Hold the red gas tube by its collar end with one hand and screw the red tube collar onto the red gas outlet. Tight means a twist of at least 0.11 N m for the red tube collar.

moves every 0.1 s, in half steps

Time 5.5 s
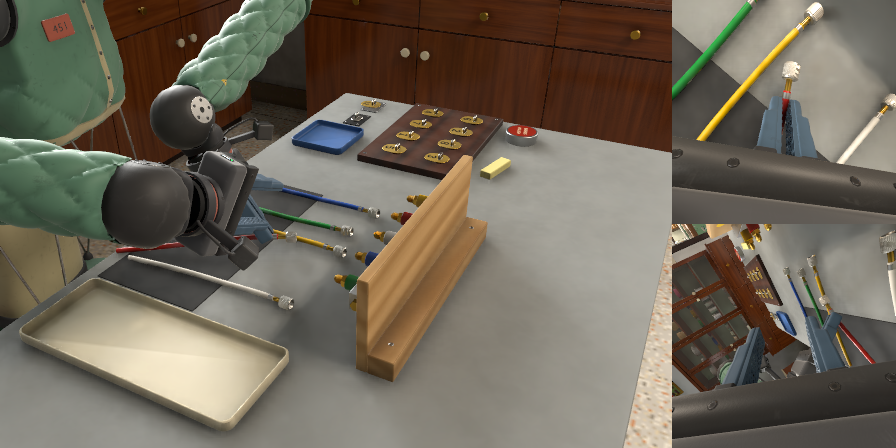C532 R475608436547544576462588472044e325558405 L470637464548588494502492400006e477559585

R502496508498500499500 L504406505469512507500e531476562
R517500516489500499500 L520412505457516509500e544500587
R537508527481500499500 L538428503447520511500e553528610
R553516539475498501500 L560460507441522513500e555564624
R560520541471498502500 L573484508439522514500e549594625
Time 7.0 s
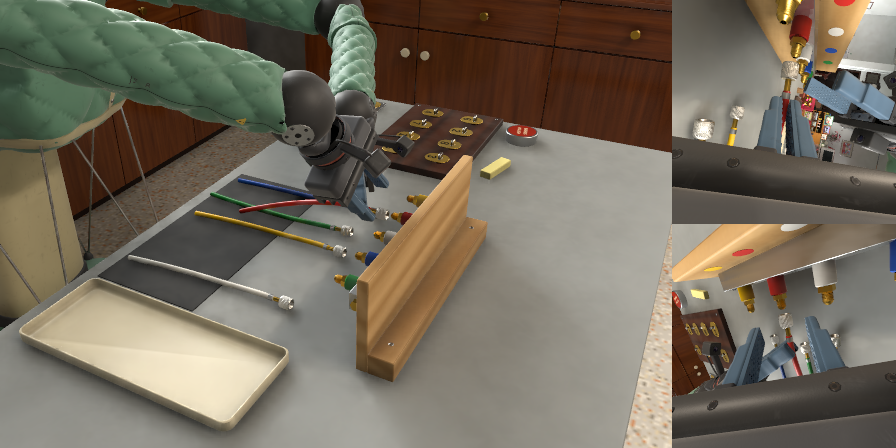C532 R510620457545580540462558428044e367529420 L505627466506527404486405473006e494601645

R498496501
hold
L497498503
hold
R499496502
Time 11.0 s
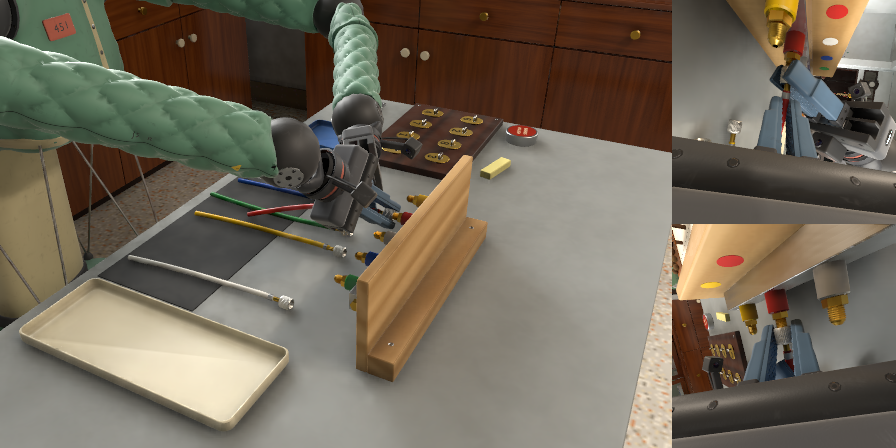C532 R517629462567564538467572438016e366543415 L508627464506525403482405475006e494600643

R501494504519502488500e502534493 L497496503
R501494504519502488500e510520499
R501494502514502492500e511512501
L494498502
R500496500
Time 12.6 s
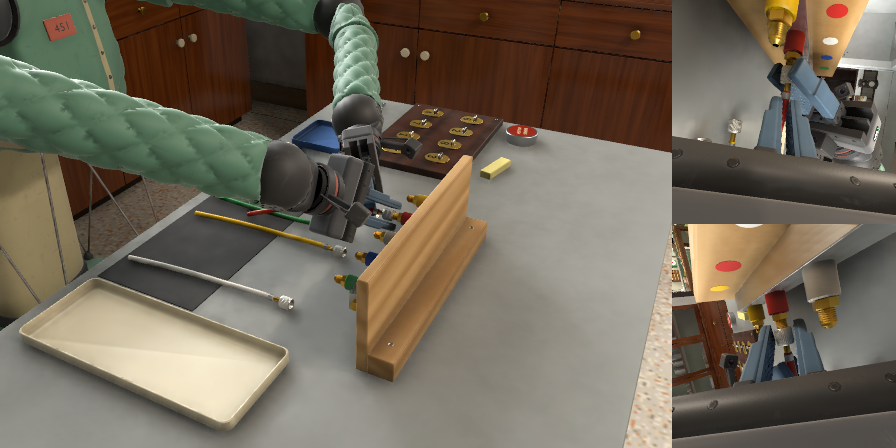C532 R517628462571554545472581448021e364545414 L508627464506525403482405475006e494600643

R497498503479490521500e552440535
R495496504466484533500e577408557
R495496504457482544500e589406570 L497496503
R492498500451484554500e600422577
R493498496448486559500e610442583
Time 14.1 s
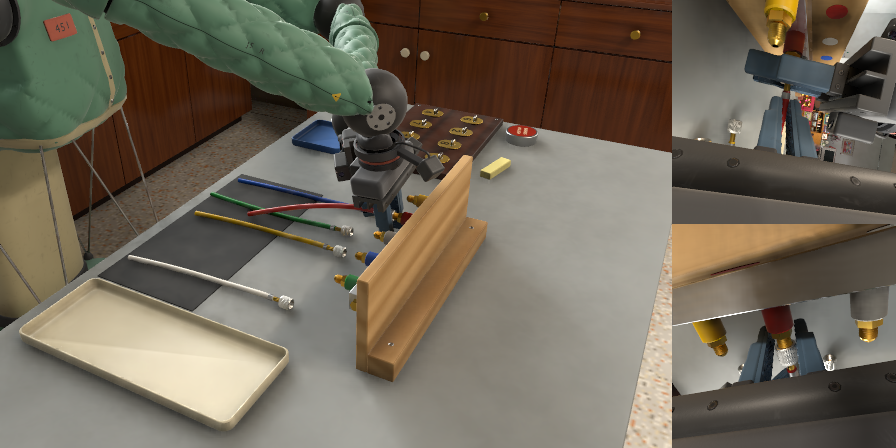C532 R517637462516598511453517413022e397521439 L508627464506525403482405475006e494600643

R492510494
R490494488
R493478490 L496498501
R494466493
R494464493
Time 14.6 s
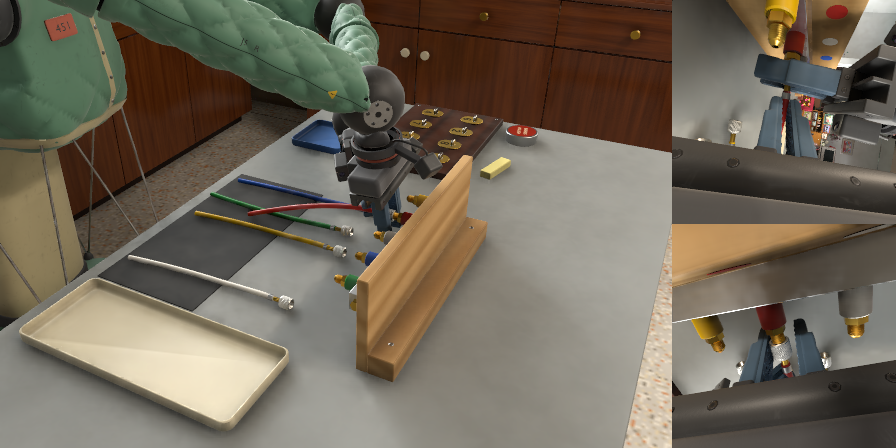C532 R516634461516598511454517413022e395521437 L508627464506525403482405475006e494600643

R494466493 L497498503
R496466493
R501472502
R506482513
R507498517 L494498502
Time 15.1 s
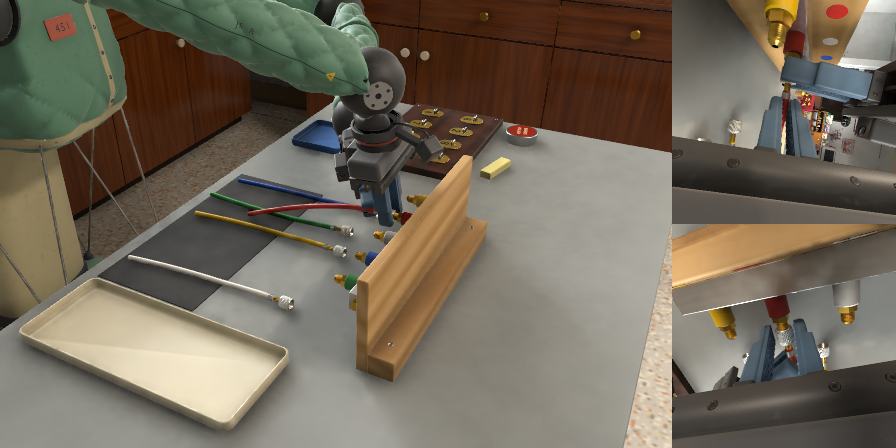C532 R516628461516598511453517413022e393518437 L508627464506525403482405475006e494599643

R504514515
R503526512
R503528512 L496496499
R503528512
R503528512
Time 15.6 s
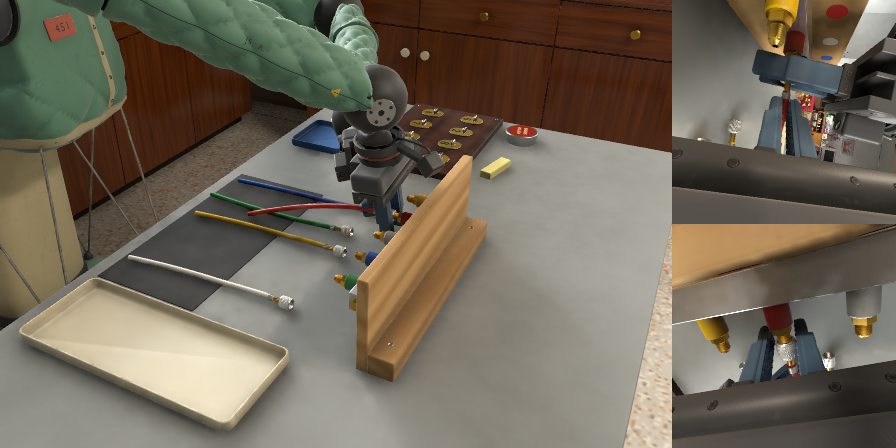C532 R517635462516598511453517413022e396521438 L508627464506525403482405475006e494600643

R499520504
R494510493
R490494488 L494496502
R491478490
R494466493
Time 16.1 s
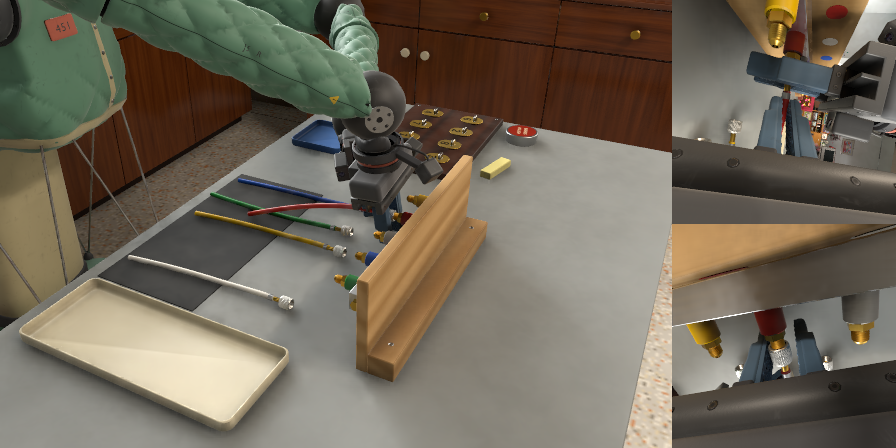C532 R516636461516598511454517413022e396522437 L508627464506525403482405475006e494600643

R494464493 L497498503
R494464493 L497498503
R496466493
R496474495
R496484495
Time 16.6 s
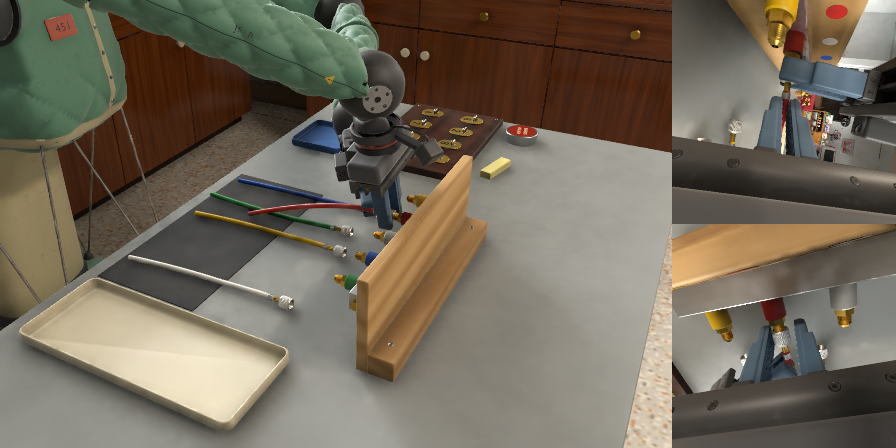C532 R516629460516598511454518413022e392519437 L508627464506525403482405475006e494600643

hold
L496498501
hold
hold
R500494508
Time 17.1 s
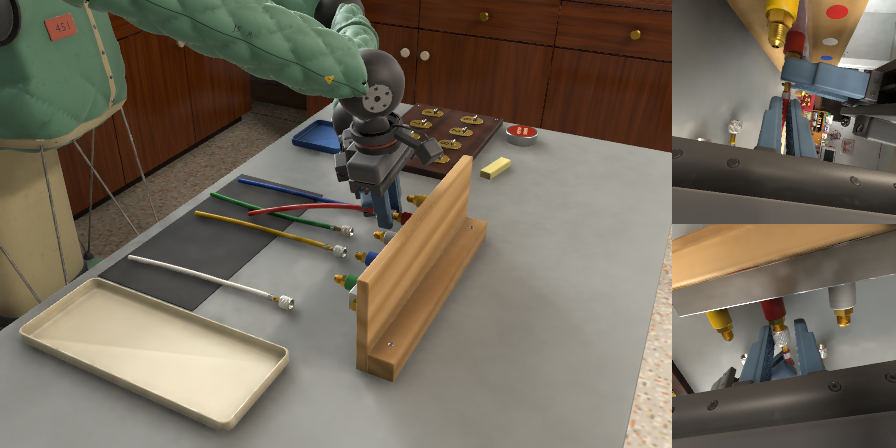C532 R516629460516598512454518413022e392519436 L508627464506525403482405475006e494600642

R505494517
R506504519498500501500e535508521 L494496502
R504518515e536516517
R504526513e534526511
R503528512e531532506 L494496500
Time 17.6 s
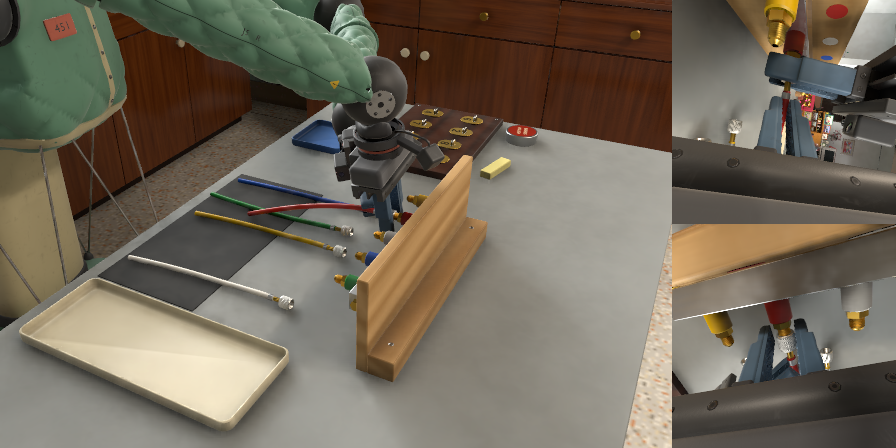C532 R517633462516598511453517413022e395519439 L508627464506525403482405474006e494600643

R506528513e533534507 L496498501
R504526513e531532506
R496518501e520530498 L494496500
R491506490
R490490488
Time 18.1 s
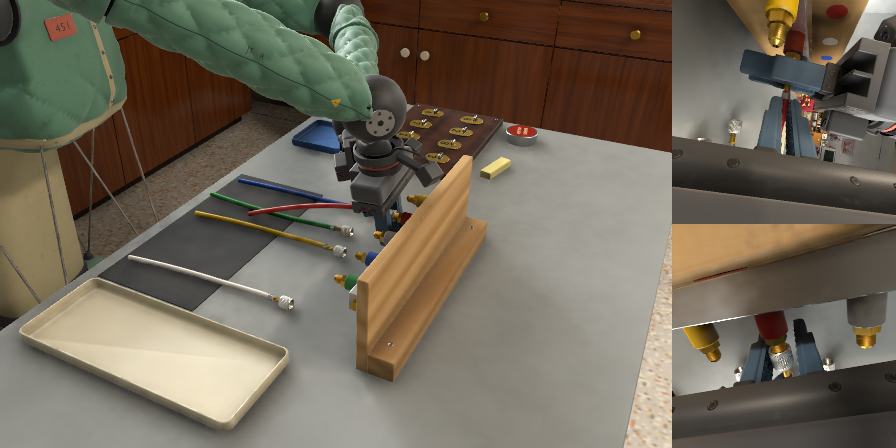C532 R517638461516598511454517413022e397522438 L508627464506525403482405475006e494600643

R493474492
R496466493 L496498501
R496464495 L497498503
R494466493 L496498501
R494466495
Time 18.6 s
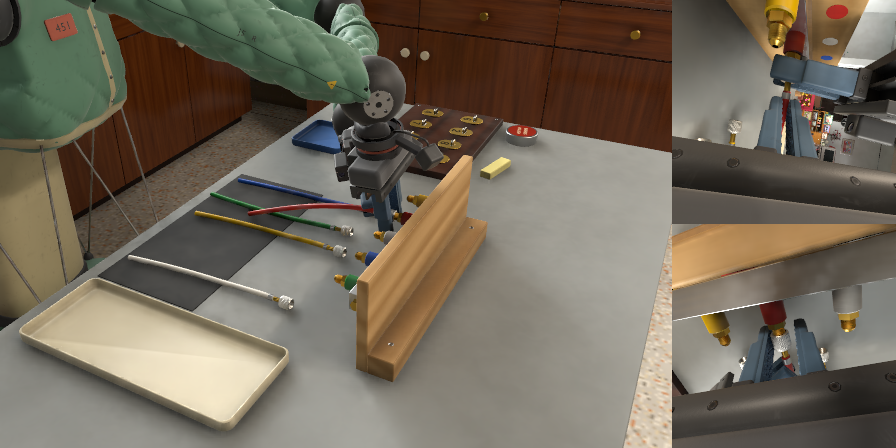C532 R516630460516598511454517413022e394519438 L508627464506525403482405475006e494600643

R502476506
R507488517
R508506519
R504518513
R503526512 L494496500
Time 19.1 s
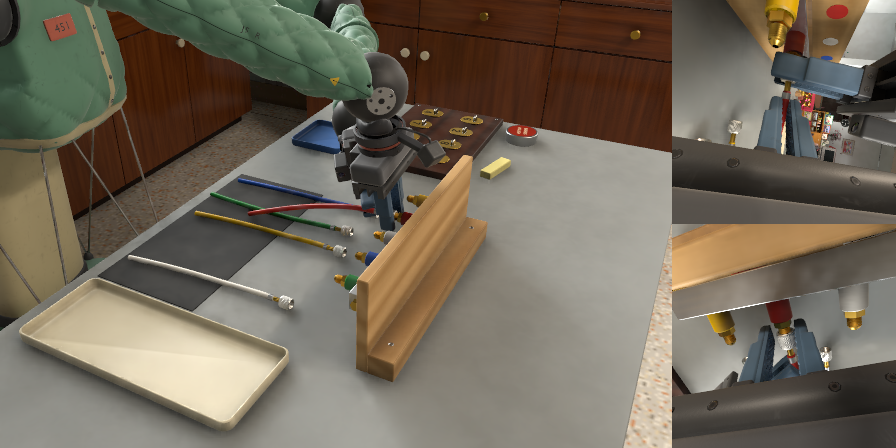C532 R517631461516598511453517413022e395519439 L508627464506525403482405475006e494600643

R503526512
R503528512
R503528512
R498518501
R491504492 L494496502
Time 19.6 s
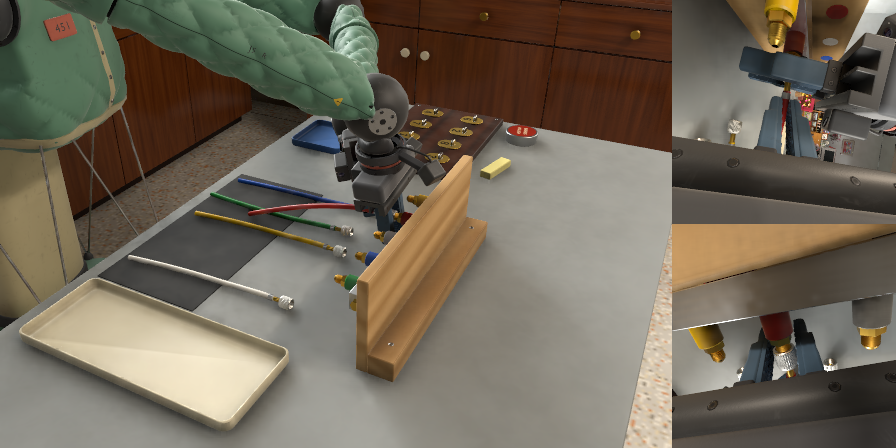C532 R517638462516598511453517413021e397522438 L508627464506525403482405475006e494600643

R490488488
R493474492
R494466493
R494464493 L497498503
R494464495
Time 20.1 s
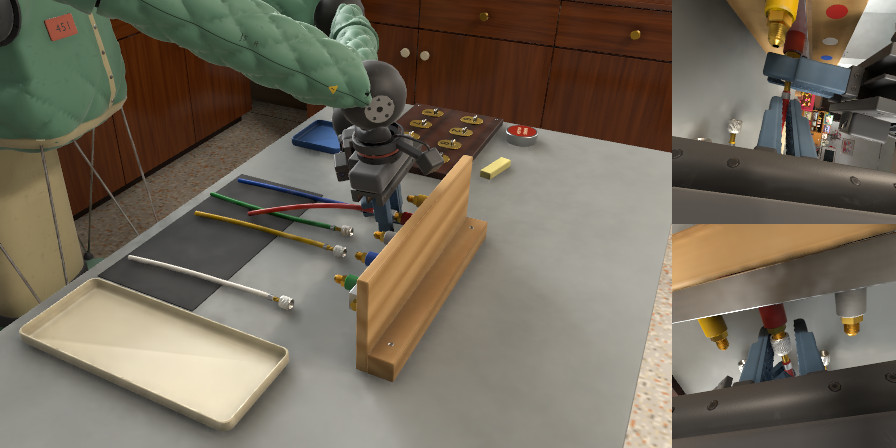C532 R516632460516598511454517413022e394520437 L508627464506525403482405475006e494600643

R497466497
R502476506
R506486515
R505504517 L496498501
R504518513
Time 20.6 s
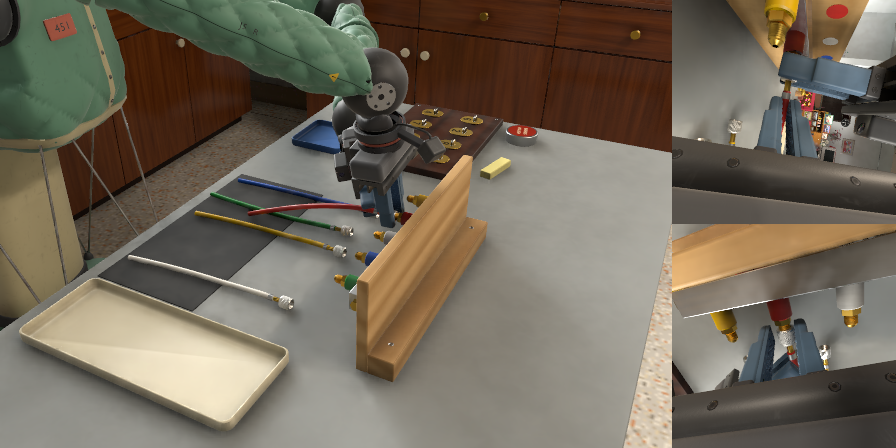C532 R517630461516598511453517413022e394519438 L508627464506525403482405475006e494600643

R504526513 L494496500
R503526512
R503528512
R503526512
R498518501
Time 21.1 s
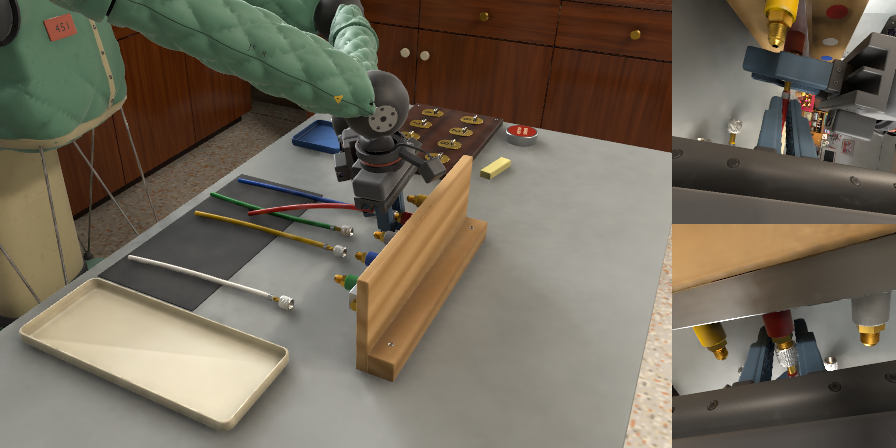C532 R517637462516598511453517413022e397522438 L508627464506525403482405474006e494600643

R491506492
R490490488 L494498502
R493474492
R494464493
R494464495e506498507 L497496503
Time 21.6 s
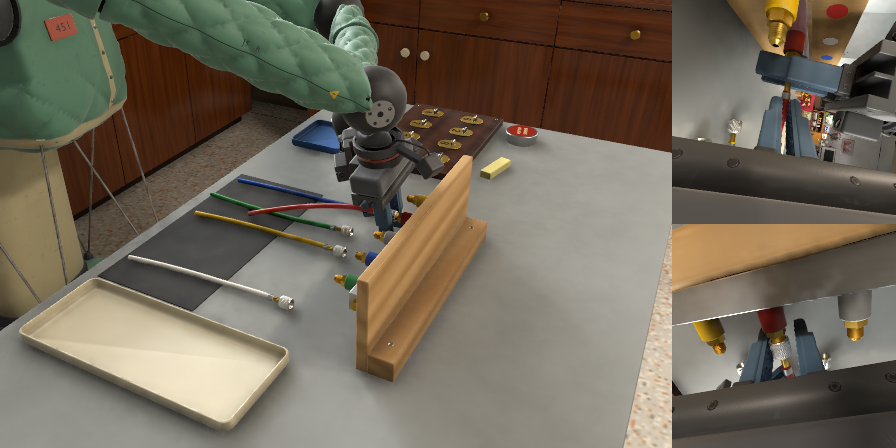C532 R516634460516598511454517413022e395521437 L508627464506525403482405475006e494600643

R494464495e506498507
R494468495
R496476495 L496498501
hold
R497496497498500501500
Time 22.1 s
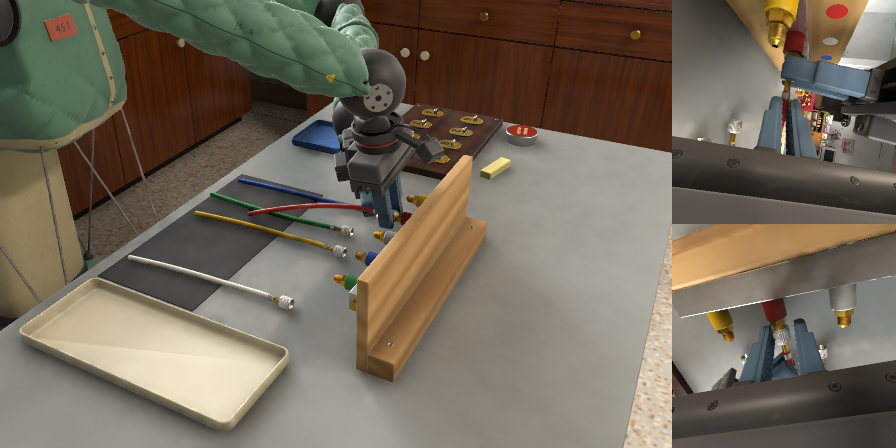C532 R516629460516598511454518413022e393518438 L508627464506525403482405475006e494600643

hold
hold
hold
hold
hold
R500496508
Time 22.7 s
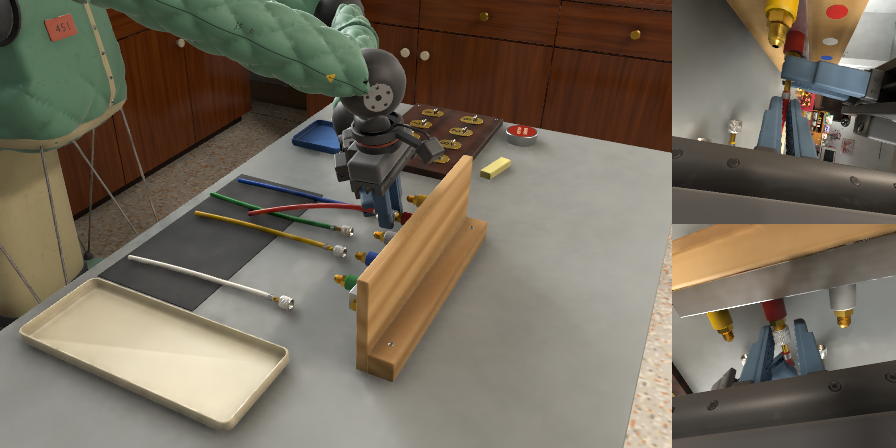C532 R516629460516598511454517413022e393518438 L508627464506525403482405475006e494600643

R504496515
R505506517
R503518512 L494496502
R503526512
R503528512 L494496500
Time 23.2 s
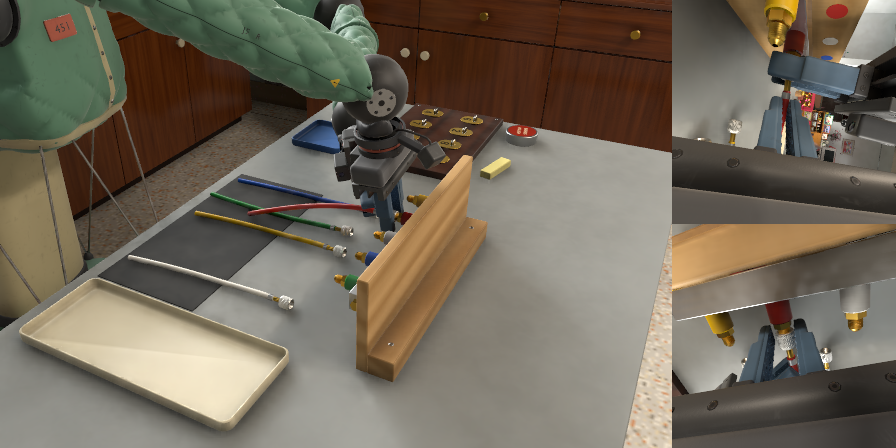C532 R517632461515598510454516413022e396519439 L508627464506525403482405475006e494600643

R503528512
R501526510
R496518501
R491506490
R490488486 L494498502
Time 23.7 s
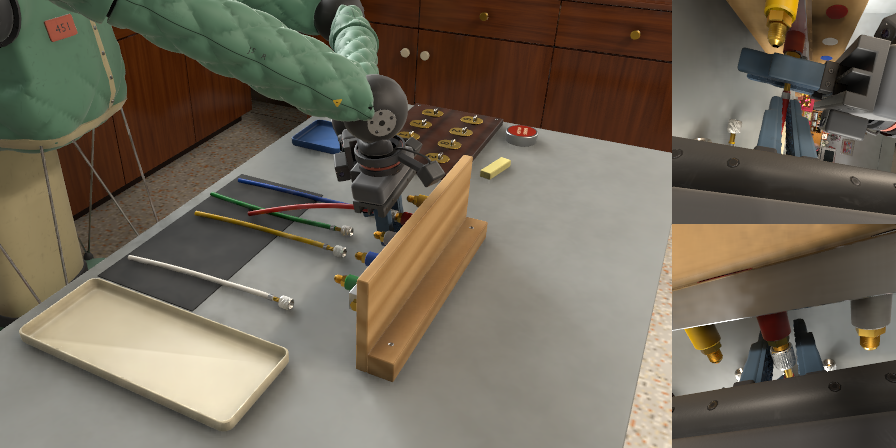C532 R517638461516598511454517413021e397522438 L508627464506525403482405475006e494601643

R493472492
R494464493
R494464493 L497496503
R494466493
R496466495
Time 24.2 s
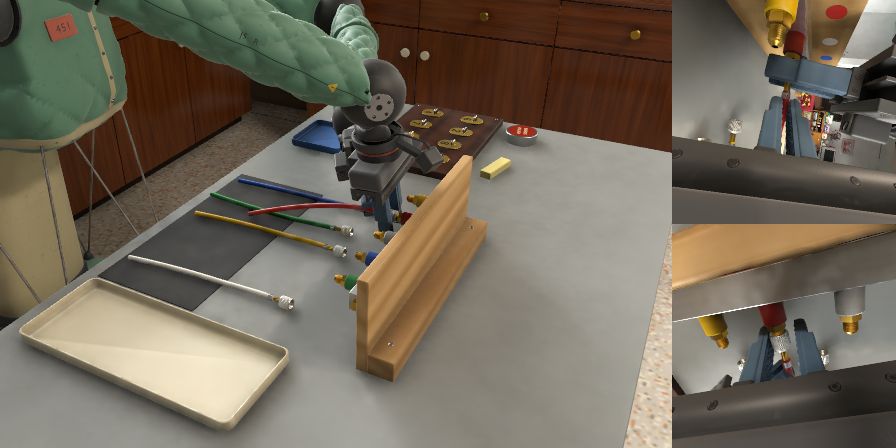C532 R516632460516598511454517413022e394519438 L508627464506525403482405475006e494600643

R501472504 L494498502
R504478513
R505500517
R504520513
R503530512 L496498499
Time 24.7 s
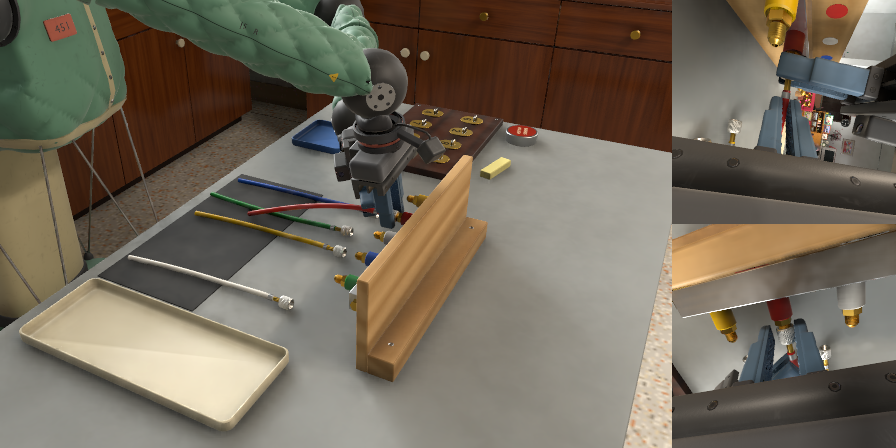C532 R517630461516598510453516413022e395519438 L508627464506525403482405475006e494601643

R503532512
R503530512 L494496500
R503526510
R498520499
R491508490
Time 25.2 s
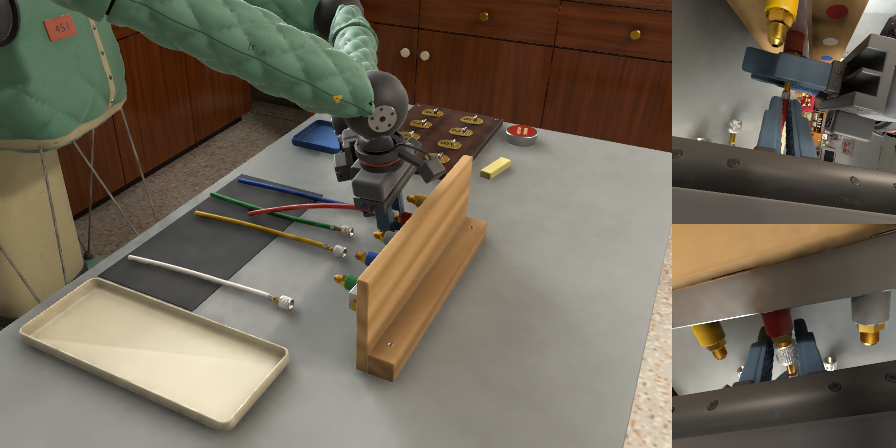C532 R517637462516598511454517413021e397522438 L508627464506525403482405475006e494601643

R490492488 L494498502
R493472492
R494462493
R494460493 L497496503
R494462493
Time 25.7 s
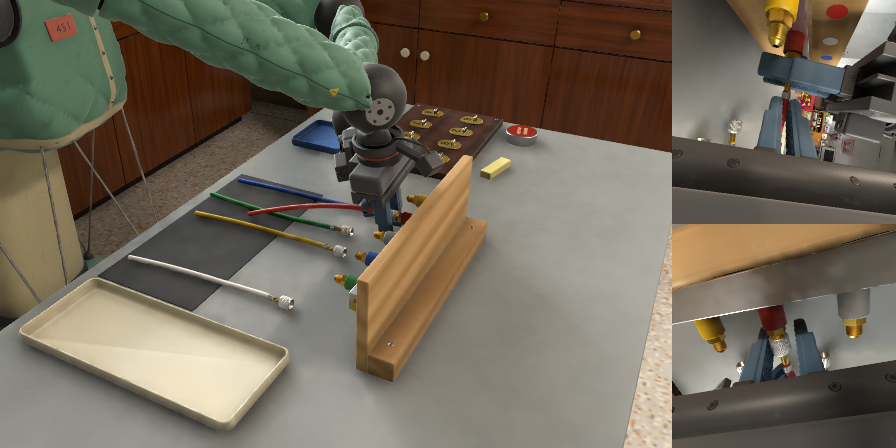C532 R516633460515598511454517413022e395520438 L508627464506525403482405475006e494600643

R494462493
R494474493
R496482495 L494498502
hold
hold
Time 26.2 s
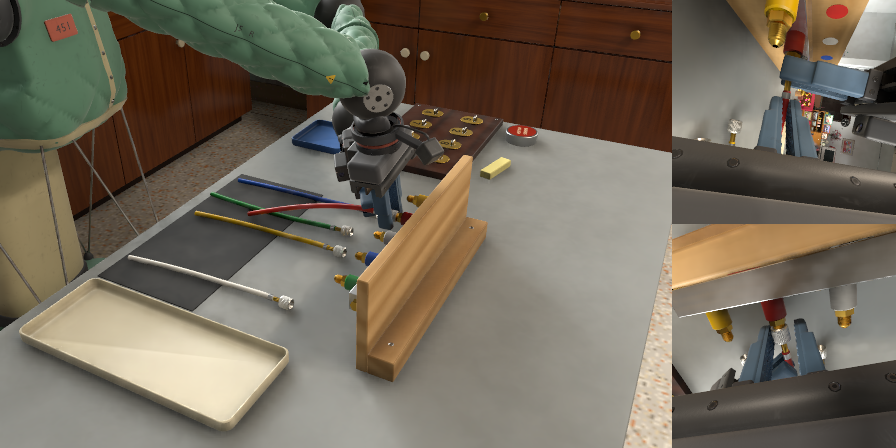C532 R516629460516598511454517413023e393519437 L508627464506525403482405475006e494600643

R499496502491504482503
R502498506484508465500e486492494
R500498506481510456500e476502482 L494496502
R499496504483510457500e479512479
R501496504490506472500
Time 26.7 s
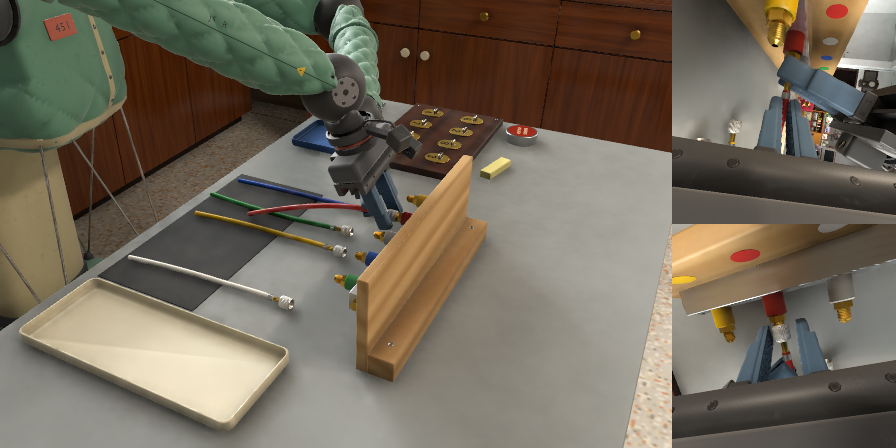C532 R516629460542591498453520414026e385516434 L508627464506525403482405474006e494601643

R502496506495502489483
hold
hold
hold
R499496502502500499500
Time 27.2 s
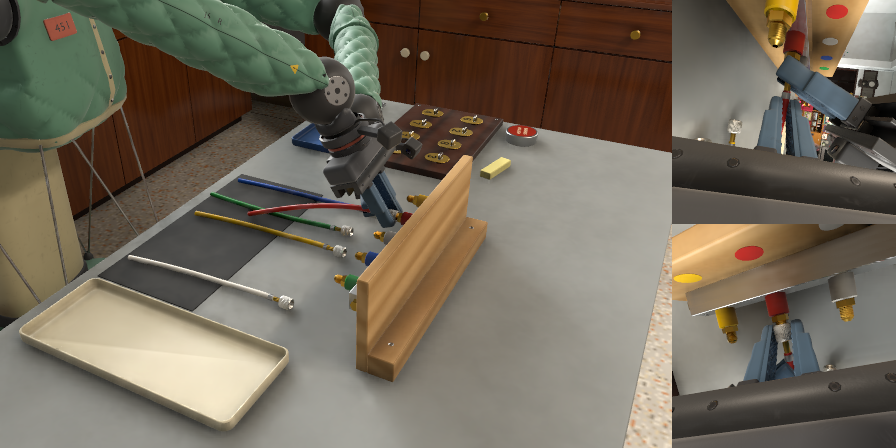C532 R517629460546589496454520414016e385515434 L508627464506525403482405475006e494600643

R499496502514500492500
R499496504529500485500
R499496504536500481500
R499494504538500481500 L494498500
R500494506538500481500
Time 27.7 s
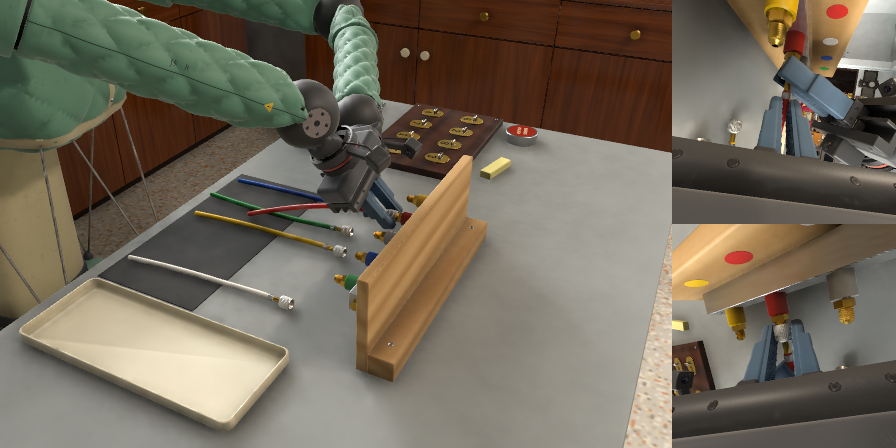C532 R517629461557580519459548422017e375528423 L508627464506525403482405475006e494601643

R500492506538502479500e466588456 L494496502
R500492506538502479500e471580465
R499492504534502482500e476580469
R499492502522500489500e490562480 L496498501
Re502532493
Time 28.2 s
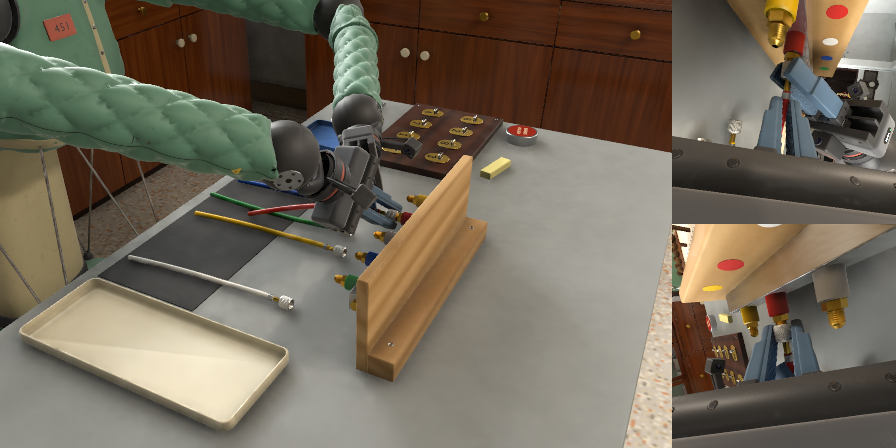C532 R517629461567564538467571438016e365545414 L508627464506525403482405475006e494600643

hold
R499494502
L494496502
R497494503499502498500
hold
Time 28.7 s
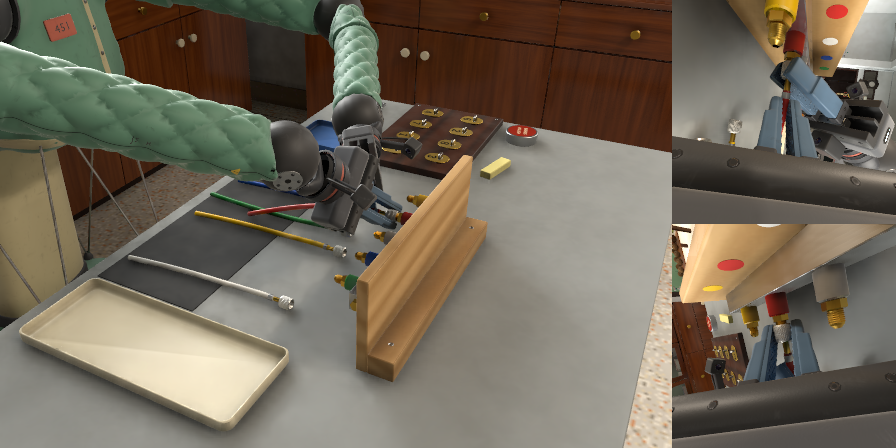C532 R517629461568563537467571438016e365545414 L508627464506525403482405475006e494600643

R497494503503500497500e510518499
R497494505511500495500e508522498
R497494505516500491500e505522496
R497494503512502492500
hold
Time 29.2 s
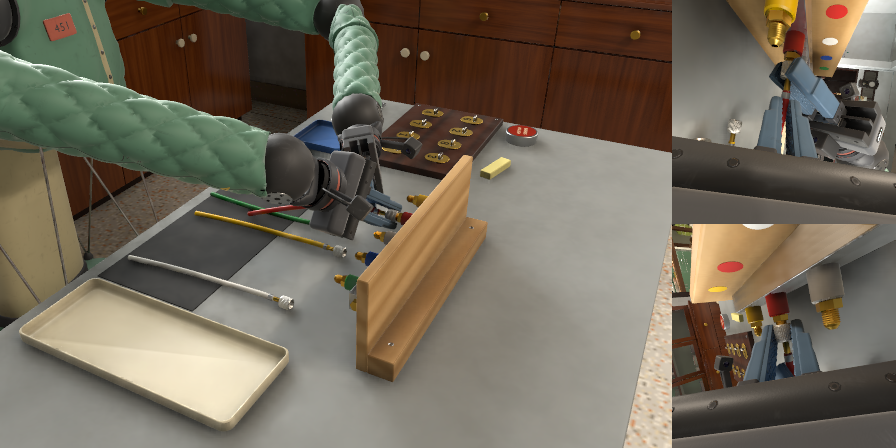C532 R517628461571557542470578444016e364545414 L508627464506525403482405475006e494600643

L494498502
hold
R497494505502500499510
R497496505502498499509e513516500
R497496505497498503500e521496508
R497498505482500511500e544450529
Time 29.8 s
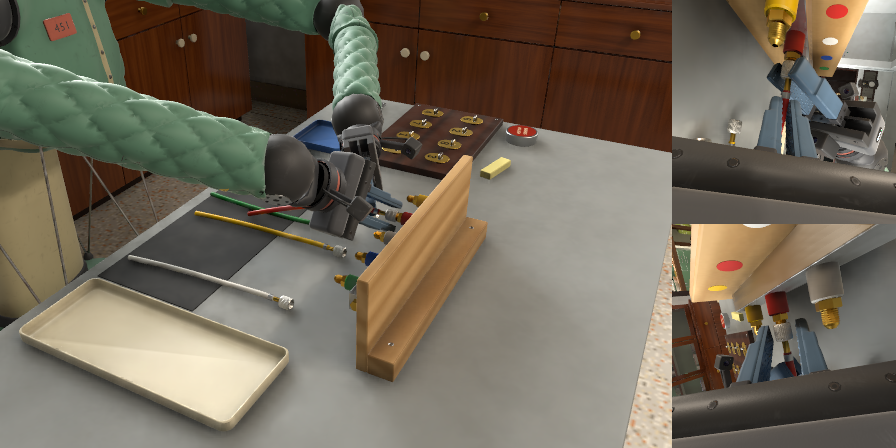C532 R517628461570558542470577444025e365544414 L508627464506525403482405475006e494601643

R499498504466500518500e565410552
R499496502455500524500e584374580 L497496503
R496498499448500528500e597366603
R495496497444500529500e600378614
R496496495440500530500e596412607
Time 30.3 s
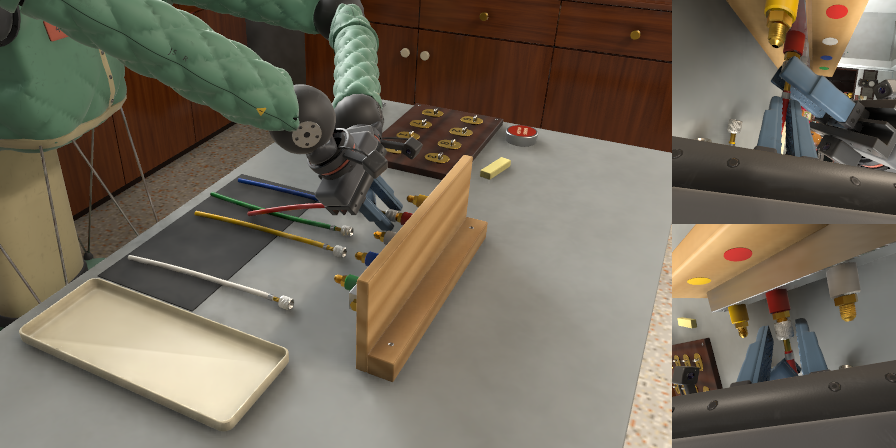C532 R517629461556581516458544420025e382511435 L508627464506524403482405475006e494600643

R496498495453502524500e569468565
R499496496474502512500
R497498497491502505483 L494498500
hold
hold
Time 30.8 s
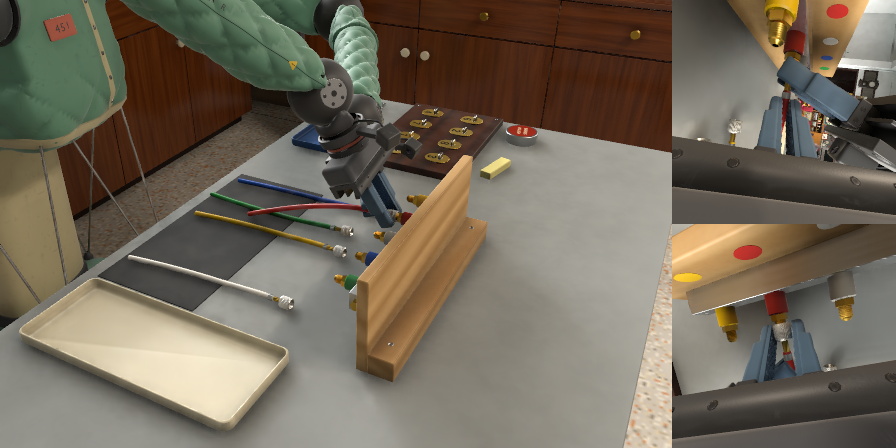C532 R516629460546589497454521414016e389504444 L508627464506525403482405475006e494601643

hold
R499496504507500496500e496548464
R500496506522500489500e466590420 L494496502
R499496504534500482500
R499496504538500481500 L494498500
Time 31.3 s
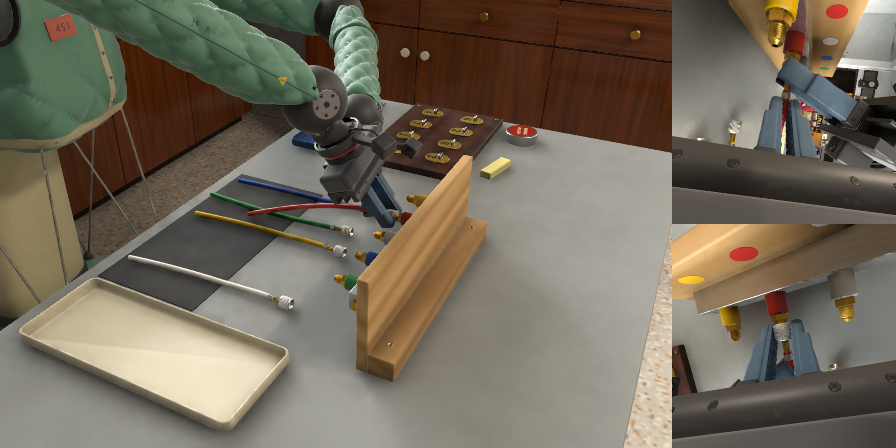C532 R517629461552585509456535417016e381515432 L508627464506525403482405474006e494601643

R500494506538500481500e458604429
R500494508538500479500 L497496503
R500492506536502479500
R500492506538502481500e460618447
R499492504529500485500e475594466
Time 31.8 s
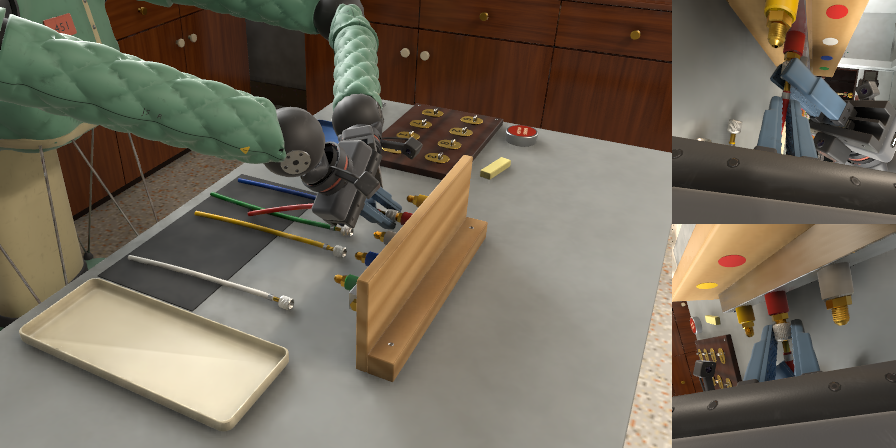C532 R517629461564570531464564432017e367540416 L508627464506525403482405475006e494600643

R499492502514500492500e493556483 L494498502
R499494502503502497500e507526496
Re513516500
L496498501
hold
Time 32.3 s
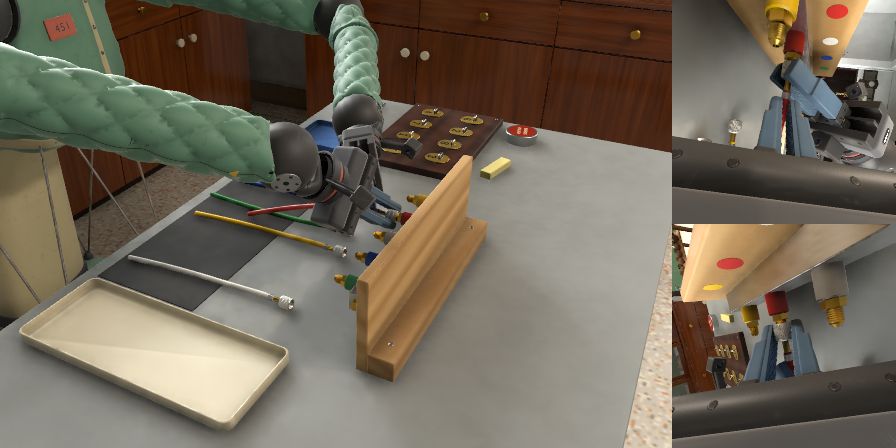C532 R517629461568563538468572439016e365544414 L508627464506525403482405475006e494600643

R499494502505500496500e510518499
R499494502512500492500e508520498
R501492502514502492500e508522498
Re510520499 L494498502
hold
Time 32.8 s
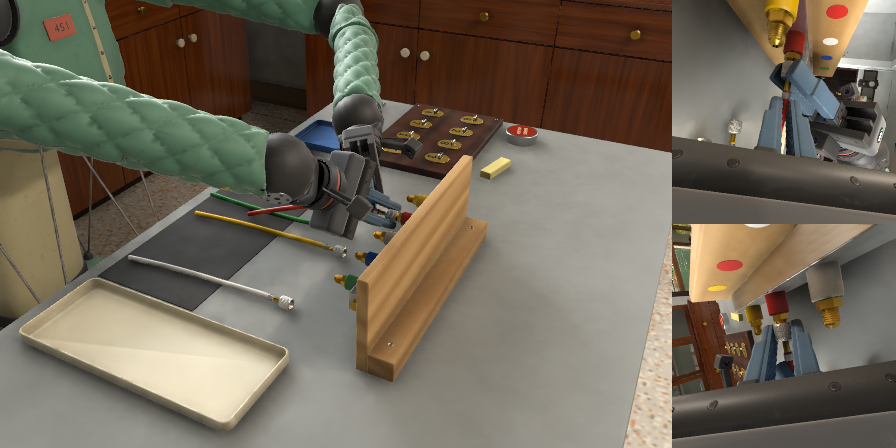C532 R517628461570557542470577444016e364545414 L508627464506525403482405475006e494600643

hold
R499494502502500499514 L496496501500502500518
R494492500 L495496506
R479480492 L495490524
R461464482 L491486548e504486536
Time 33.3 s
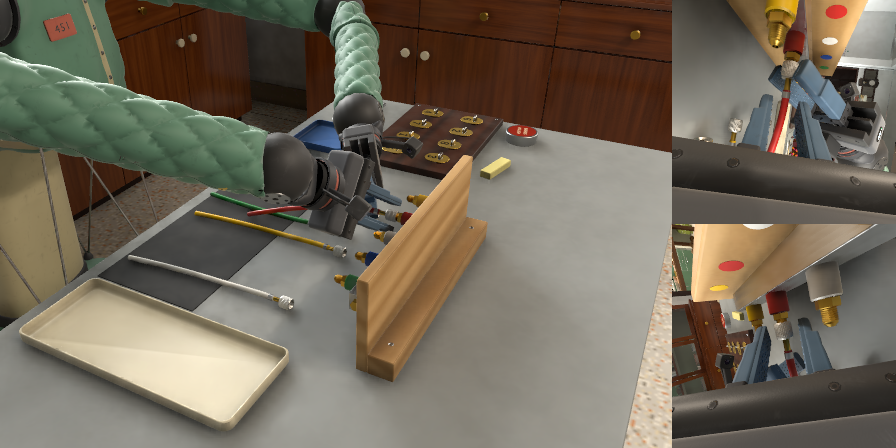C532 R517628461570557543470578445030e362545413 L508627464506525403482405475024e494599644

R450446479 L489468562e506480548
R451434481 L485456563e506470550
R456434484e459480495 L485450554e506462542
R463438488 L486452544e506460534
R469446493 L487456535e505462524
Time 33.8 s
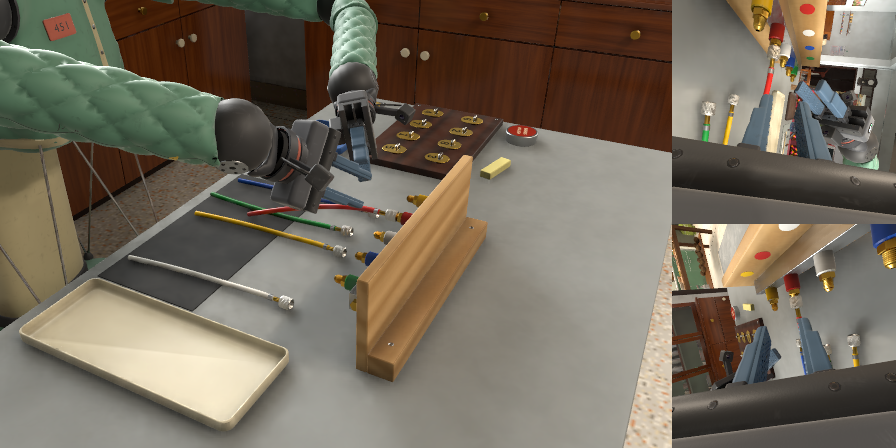C532 R504613456571557542471578445030e347538411 L506617479506525403482405475024e495596659

R476458495 L490464530e504468520
R487472498 L492478517e503476503
L496492507e503482495
Le502488487
Le502492491
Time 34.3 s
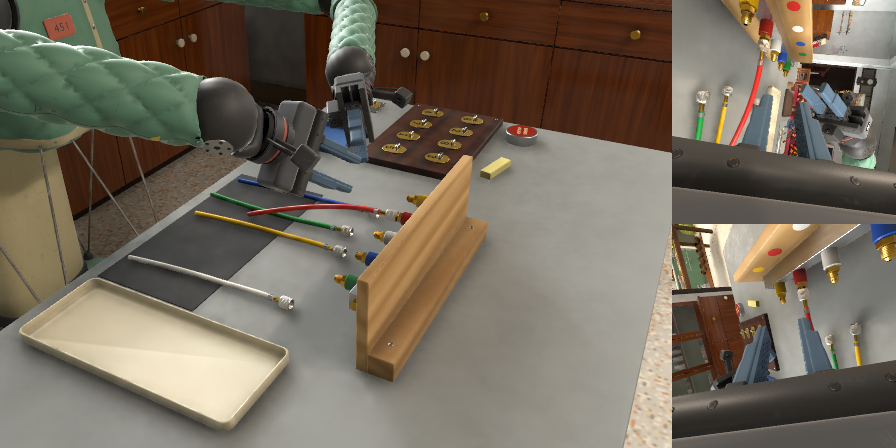C532 R501608454570557543470578445030e343536411 L505613483506525403482405475024e496593663

Le502490491
Le502486493
hold
R497496503
R497494505
